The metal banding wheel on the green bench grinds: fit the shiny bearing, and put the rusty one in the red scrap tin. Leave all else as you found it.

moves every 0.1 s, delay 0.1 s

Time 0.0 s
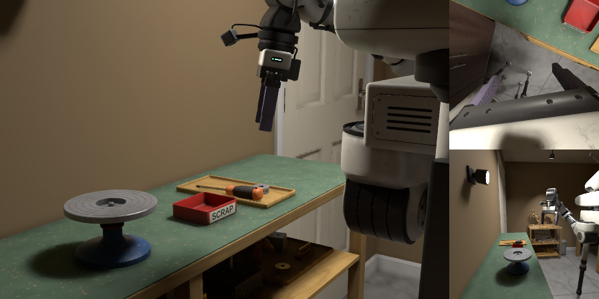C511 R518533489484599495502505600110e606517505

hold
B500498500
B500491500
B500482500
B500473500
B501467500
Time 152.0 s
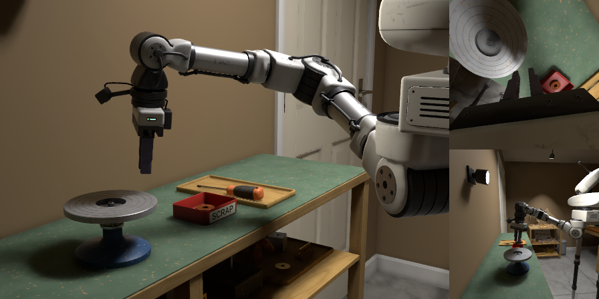C511 R464559515490599508469490595019e552519542

R535501545512458501500
R536503544513458500522
R536506543513459499500
R537508542514459499500
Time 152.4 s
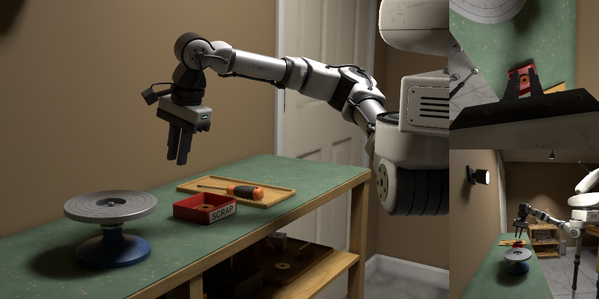C511 R478559533481597515423476560019e573525548

R538510540515460499500
R538512539516460498500
R538514538516461497500
R538516537517461497500
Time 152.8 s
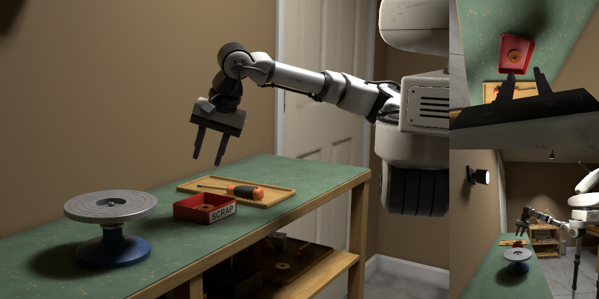C511 R493563549472594521404471505042e595535549

R539517537519462496500
R539517536520462495500
R537516534519465495500
R534515531518468495500
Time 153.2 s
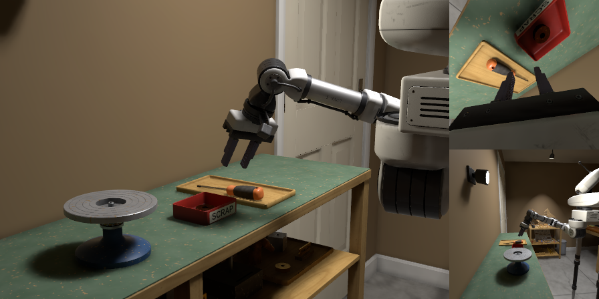C511 R509569564464589527416482450041e615546543

R526512524514476496500
R517508516510484497500
R508504508505492498500
R503501503502497499500
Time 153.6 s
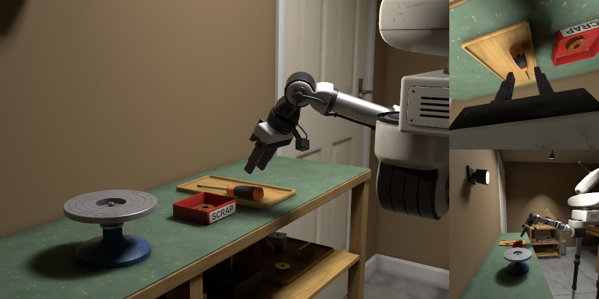C511 R520574574459586531438498421041e628554537

hold
R500500500
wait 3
R498506501
R497513503e498511501
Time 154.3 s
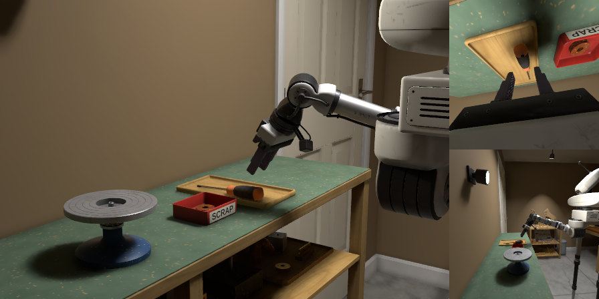C511 R521575574458585531440500420041e628554536

R495520505
R493522506
R493520506
R494517505500500501500
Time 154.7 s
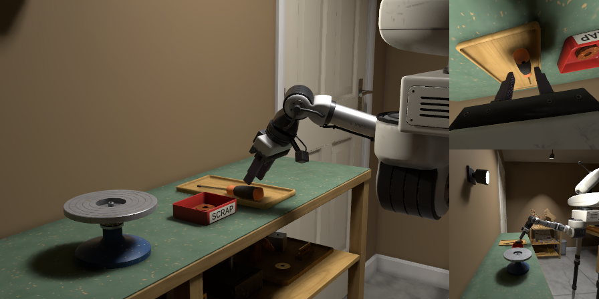C511 R519583576459586531440500420041e627558537

R495515504
R494515504
R494514504
R495512503
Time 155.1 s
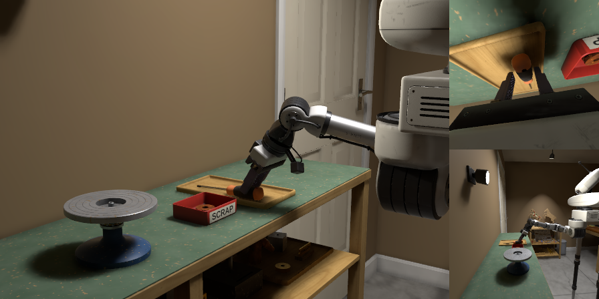C511 R517589578458585531440500420041e626562537

R497506502
hold
R500500500
R501500500500500500479
hold
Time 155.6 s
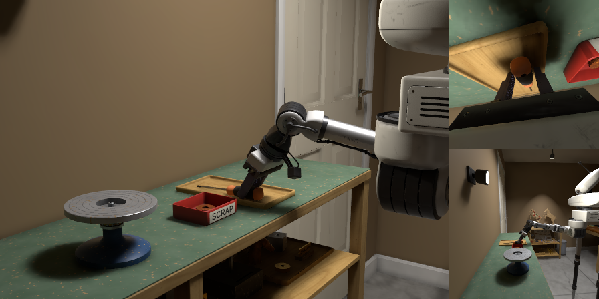C511 R515591579458585531440500420041e625563538

R500500500
hold
hold
hold
hold
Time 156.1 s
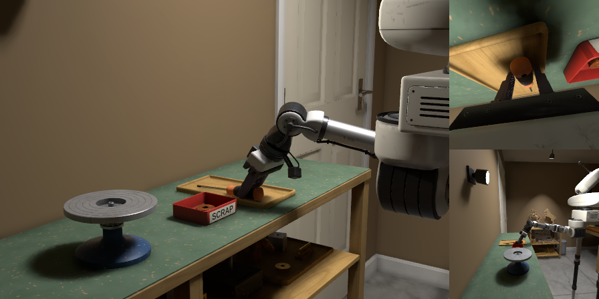C511 R516591579458585531440500420040e625563538

hold
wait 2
R498494497498502501500
R496487493496504503500
R493477487492507505500
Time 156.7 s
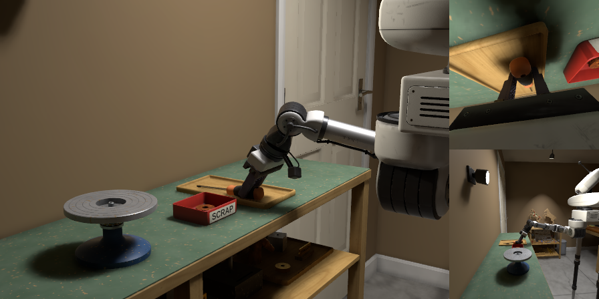C511 R515591579458585531440499420033e625563538

R490469482489509506500
R487465476487510507500
R485465472486511507500
R483467469485511507500
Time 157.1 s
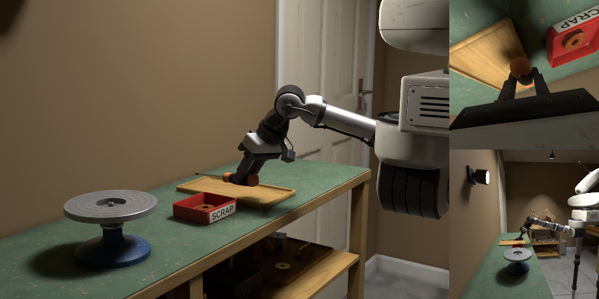C511 R511580572454586524431484429033e622559540

R481470467485511506500e484490509
R479473463484511506500e482492509
R479476461484511506500e481492509
R478477460484511505500
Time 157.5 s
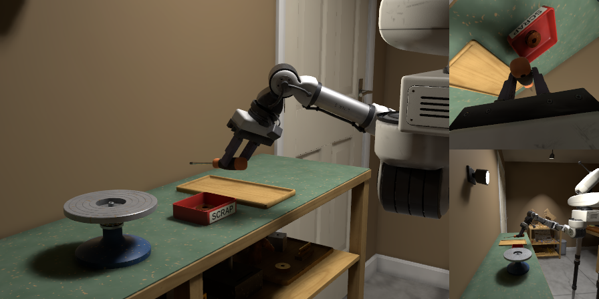C511 R504567559450585514424464446033e615554544

R478477460484511505500
R477474461484511504500
R478475462484511504500
R477475465483511503500
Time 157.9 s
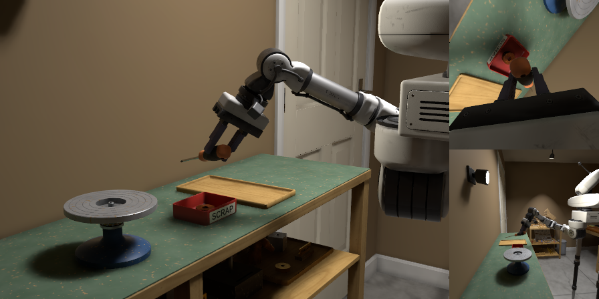C511 R495558543446584504420449468033e607549547

R478474467483511503500
R478474468483511503500
R478473469483510502500
R478473470483510501500
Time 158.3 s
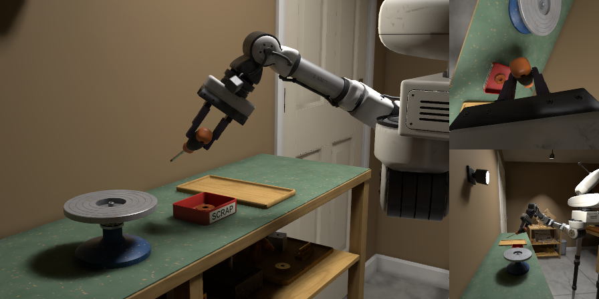C511 R486547529442581493419442494033e597542549

R478473472483510501500
R478473473483510501500
R478474475483510500500
R479476477483510499500
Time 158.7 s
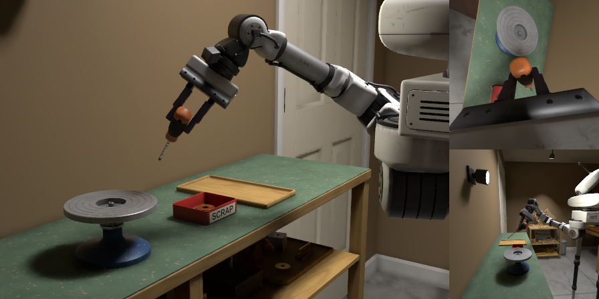C511 R476536518439578483421442519033e587536550

R479478478482510499500
R479481480482509499500
R478483481482509498500
R479486483483509498500
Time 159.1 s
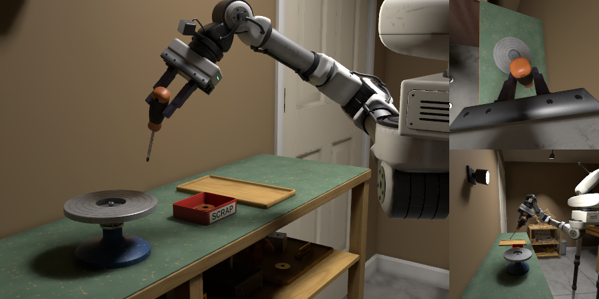C511 R468527509437573472424451543033e578530549

R479489483483509497500
R480492484482508497500
R479495485482508497500
R479498487482508496500
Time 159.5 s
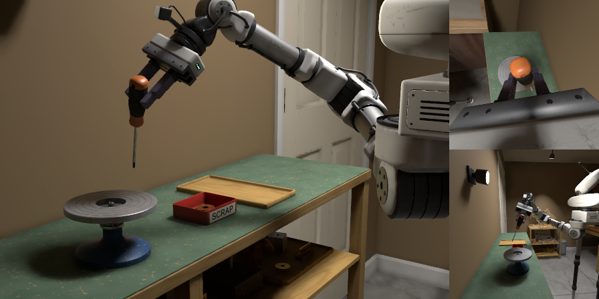C511 R459523502436568463429467562033e571528548

R480501487482507495500
R481503488483507495500
R482505490484506496500
R486503492488505497500
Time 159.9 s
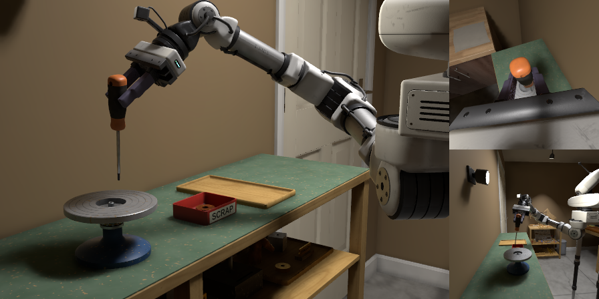C511 R451523497436561454435489575033e564530548

R491503495492503497500
R496501497
hold
hold
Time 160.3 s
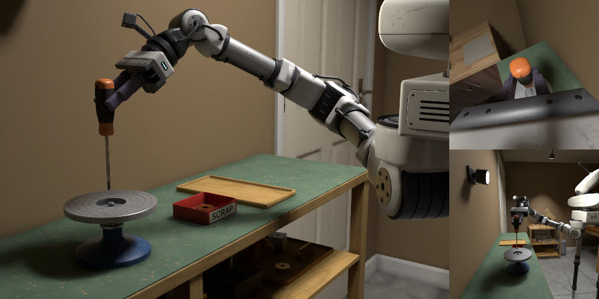C511 R446524495436558449438501579033e561532548

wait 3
R500500500
hold
hold
R502505499499502500500
R504510497
R503512498499502501500
R502511499500501500500
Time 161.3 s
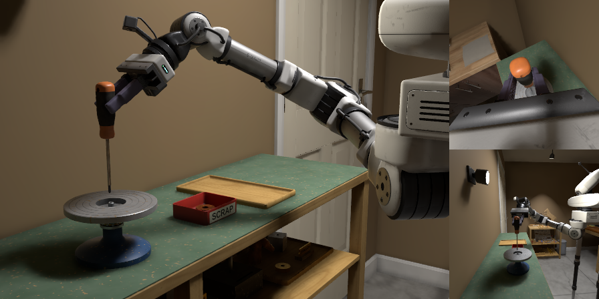C511 R447526494435557450440501580033e562533548

R500507500500501500500
hold
hold
hold
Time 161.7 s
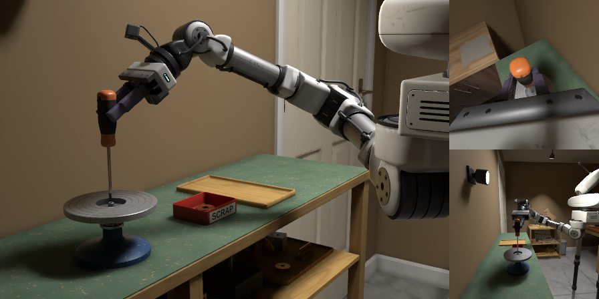C511 R447529494434557451441501581033e564534549

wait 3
R501500500
R501501500
R501502500
R500503500
R500505500
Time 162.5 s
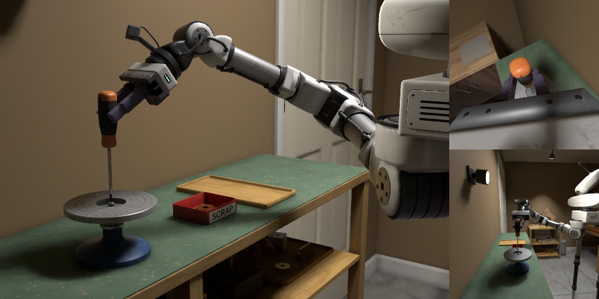C511 R448530494434557451441501581033e564534549

R500506500
hold
hold
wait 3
R499505499500506499500
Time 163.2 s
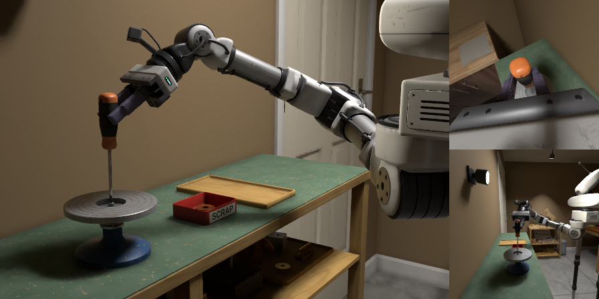C511 R448530494434556451441501581033e565535549

R499505499500512499500
R499505500500515499500
R498505500500515498500
R499505500500516498500
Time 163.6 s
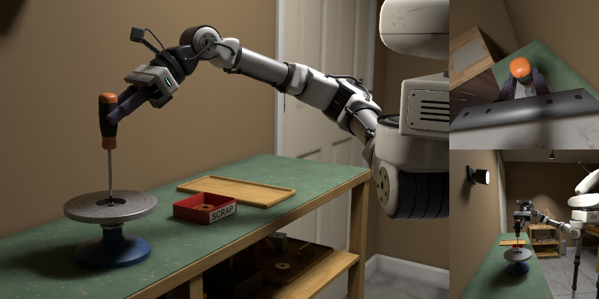C511 R448530494427556460452500588033e569530548

R500504500500516499500e510475492
R501504501499516499500e505484494
R499504501499516498500e499489496
R499504501499516498500e495491496
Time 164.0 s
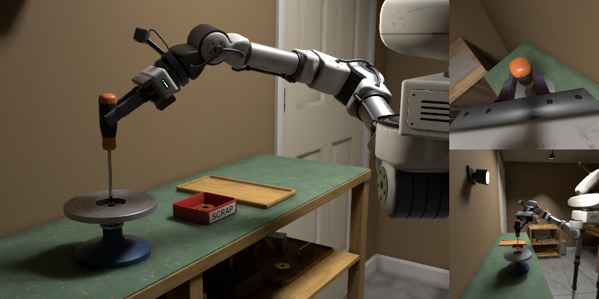C511 R448531494421556474469500595033e573520546

R499504500500517498500e492492496
R500504501499517499500e490494496
R500504501499516499500e487496497
R500504501499514499500e487498498
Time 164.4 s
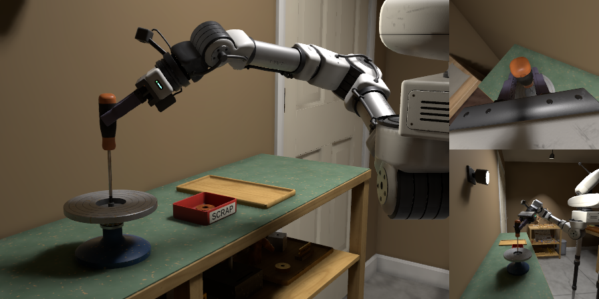C511 R447531494418556492490501600033e571517544

R500504501499512499500e487498497
R499503501499509498500e489499498
R499503501499507498500e489501499
R500504501499506499500
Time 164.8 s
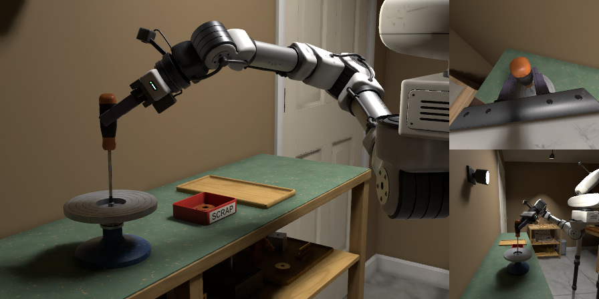C511 R448531495417556505507501600033e567517544

R500503501499505499500e494501499
hold
R500504500500503499500
R500503500500503499500e495500500
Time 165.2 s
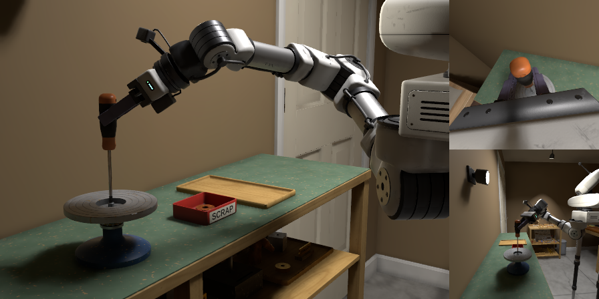C511 R448531495418556510513501599033e565518544

R500503500500504499500e493501500
R498503501499505498500e491502500
R500503501499507499500e491502499
hold
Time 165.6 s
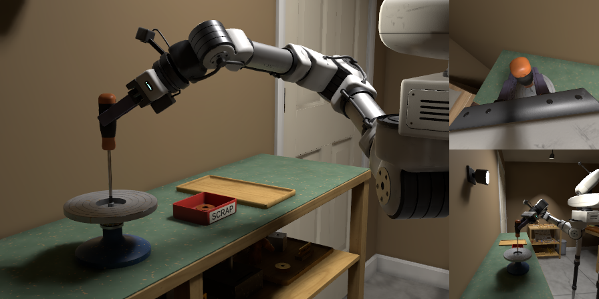C511 R447531495418556512515501599033e563518544

R500503501499505499500
R500503501499505499500e494499498
R500500500500500500500e500500500
hold
